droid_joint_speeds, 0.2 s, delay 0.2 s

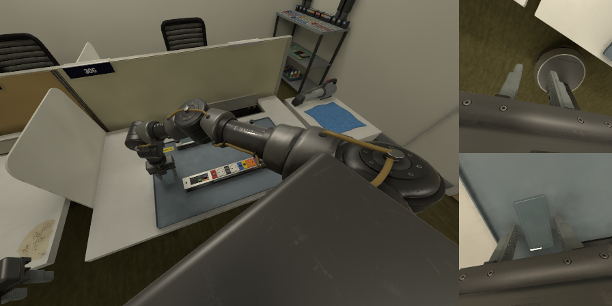R joints 78 -10 -114 44 -67 7 -16, 585 -16 21, 0 0 -100, -28 -96 0, 60. L joints 119 55 -129 139 -68 -1 169, 360 350 207, 0 0 -100, 0 -100 0, 42. Torso joints 738. Base. Head -36 53. Camera 110 -44 686, 49 -36 -80, -59 -81 0

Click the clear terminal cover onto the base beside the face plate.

[0.01, 0.02, 0.01, 0.05, 0.00, -0.02, 0.02, 0.83, 0.00, 0.00, 0.00, 0.01, 0.00, 0.00, 0.01, 0.62, 0.000, 0.000, 0.000, 0.00, 0.00, 0.00]
